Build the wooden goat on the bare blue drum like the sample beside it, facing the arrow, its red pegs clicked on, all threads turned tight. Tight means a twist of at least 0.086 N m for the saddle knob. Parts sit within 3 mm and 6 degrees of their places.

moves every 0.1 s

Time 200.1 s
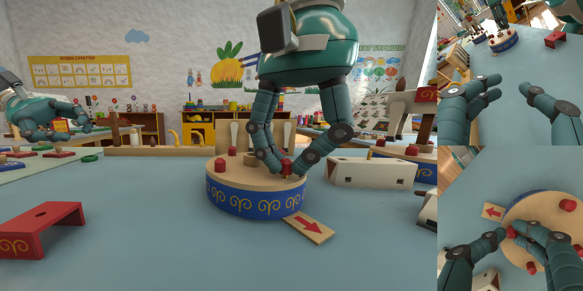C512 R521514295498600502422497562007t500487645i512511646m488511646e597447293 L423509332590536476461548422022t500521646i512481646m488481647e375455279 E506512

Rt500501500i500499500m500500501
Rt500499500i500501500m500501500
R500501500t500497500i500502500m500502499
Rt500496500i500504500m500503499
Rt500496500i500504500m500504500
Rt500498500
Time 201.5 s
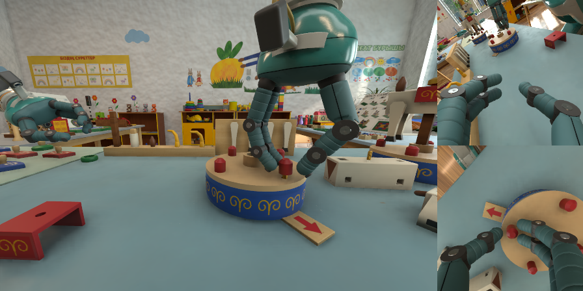C512 R521513294499600501422498563018t500481645i512517646m488517646e597446293 L423509332590536476461548422022t500521646i512481646m488481647e375455279 E506512

R501495500
R500497500
hold
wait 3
Rt500503500i500496500m500497500
Rt500504500i500495500
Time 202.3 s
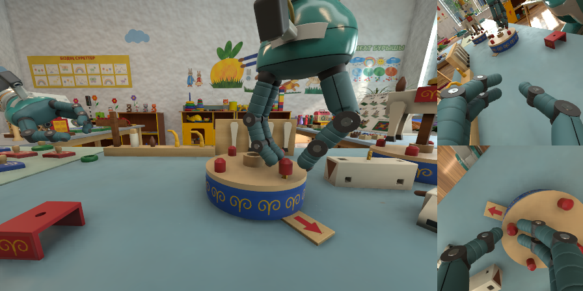C512 R521512294499600501422499563018t500482645i512517646m488517646e596446293 L423509332590536476461548422022t500521646i512481646m488481647e375455279 E506512

Rm500496500
Rt500504500i500495500m500496500
Rt500504500i500496500
Rt500504500m500496500
Rt500501500m500499500
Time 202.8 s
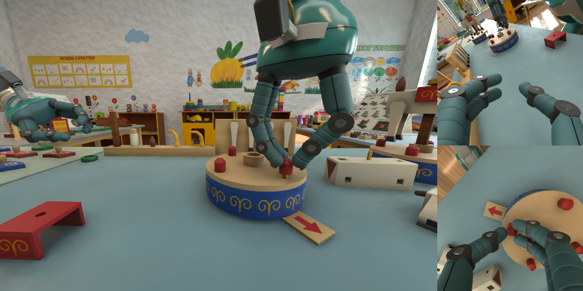C512 R521512294499600501422499563006t500488645i512510647m488511646e596446293 L423509332590536476461548422022t500521646i512481646m488481647e375455279 E506512

Rt500501499i500498499m500499500
Rt500502499i500497499m500499500
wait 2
R501509500t500504499i500496499m500497499e499503501
R501517500i500497499e499505502
R500515500499500500500m500497499
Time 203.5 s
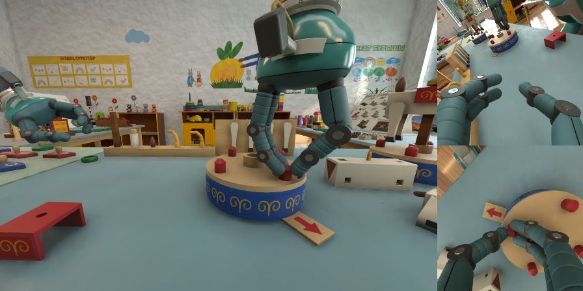C512 R521515295499600501422499563004t500488645i512508646m488511646e596447293 L423509332590536476461548422022t500521646i512481646m488481647e375455279 E506512

hold
R501504501t500507497m500496498
Ri500497499m500495498
Rt500508497i500496499
Rt500509496m500494498
Rt500510496i500495498m500493498
Rt500511496i500494498
Rt500508497i500495498m500494498
Rt500503499i500499500m500498499
Rt500499500i500501500m500501500
Rt500498500i500502500m500502500
Rt500497500i500504500m500504500
